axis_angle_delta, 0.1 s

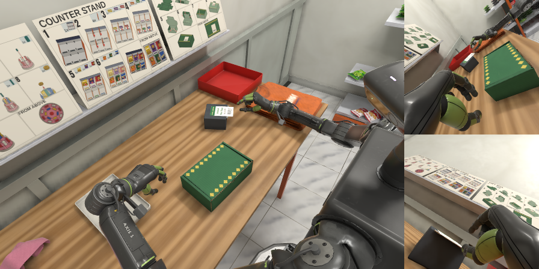R 628 -325 100, 77 52 -37, 29 23 93, 13, tips 15 27 124, 15 66 125, 6 43 74, -10 40 66, -22 39 60. L 536 255 156, 8 -34 -94, -20 92 -34, 26, tips 15 -26 124, 24 -67 126, 6 -67 125, -10 -41 65, -22 -39 59. Base. Camera 94 445 816, 53 -49 -70, -72 -69 -6

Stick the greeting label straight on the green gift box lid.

right position: 0.0 0.1 -0.1; rotation: -0.47 0.88 0.03 0.5; gripper: 1.3; thumb: 0.0 0.0 0.0; index: 0.0 0.0 0.0; middle: 0.0 0.0 0.0; ring: 0.0 0.0 0.0; little: 0.0 0.0 -0.1
left position: 0.0 0.0 0.0; rotation: -0.47 0.88 0.09 0.1; thumb: 0.0 0.0 0.0; index: 0.0 0.0 0.0; ring: 0.0 0.0 0.0; little: 0.0 0.0 -0.1
base: 0.0 0.0 0.0
